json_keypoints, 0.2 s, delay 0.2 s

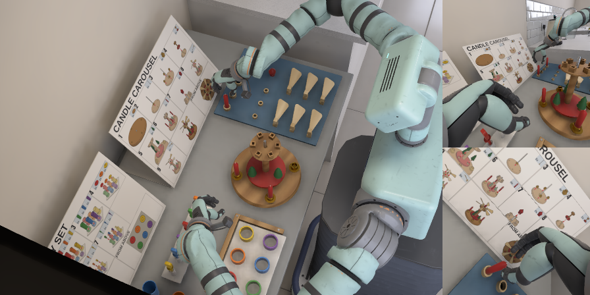R 553 -187 913, 0 0 -100, 100 0 0, 30, tips 12 19 105, 18 61 105, 3 61 105. L 424 198 991, -34 -51 -79, -84 55 1, 16, tips 13 -25 105, 18 -54 105, 3 -53 105. Base. Camera 105 699 2453, 23 -41 -89, -93 -35 -8
{"right": {"points": [553.1, -186.7, 1033.2, 528.0, -187.1, 913.3, 577.5, -187.1, 913.1], "thumb": [12.3, 18.5, 104.6], "index": [17.5, 60.8, 105.3], "middle": [3.1, 60.6, 105.4]}, "left": {"points": [464.5, 258.8, 1085.7, 408.7, 207.4, 991.0, 439.1, 187.6, 990.7], "thumb": [12.8, -24.8, 104.8], "index": [17.7, -53.7, 105.3], "middle": [3.3, -53.5, 105.0]}, "base": [0.0, 0.0, 0.000]}

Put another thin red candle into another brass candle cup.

{"right": {"points": [554.9, -188.2, 1023.0, 529.8, -188.8, 903.0, 579.5, -188.8, 903.0], "thumb": [12.5, 18.4, 104.6], "middle": [3.2, 60.7, 105.4]}, "left": {"points": [464.7, 259.5, 1085.4, 408.7, 208.1, 990.8, 439.3, 188.1, 990.6], "index": [17.7, -53.1, 105.8], "middle": [3.3, -53.4, 104.9]}, "base": [0.1, 0.0, 0.000]}
